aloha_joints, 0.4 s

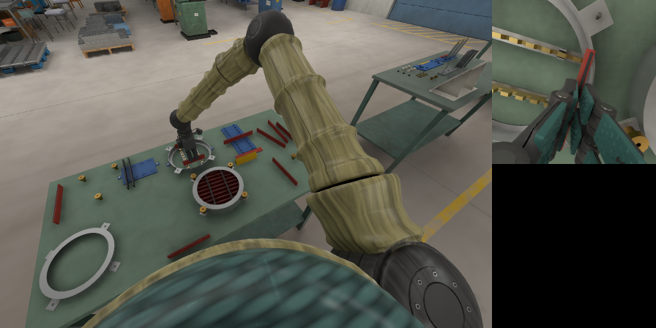R joints 111 10 34 85 -53 -46 -47, 821 -47 87, -1 -1 -100, -100 -9 1, 5. Torso joints 781. Base. Camera 122 -32 776, 60 -27 -76, -41 -91 0
[1.946, 0.176, 0.593, 1.480, -0.933, -0.804, -0.822, 0.05, 0.781, 0.000, 0.000, 0.000]

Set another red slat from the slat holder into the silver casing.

[1.935, 0.176, 0.590, 1.477, -0.938, -0.794, -0.821, 0.00, 0.781, 0.000, 0.000, 0.000]
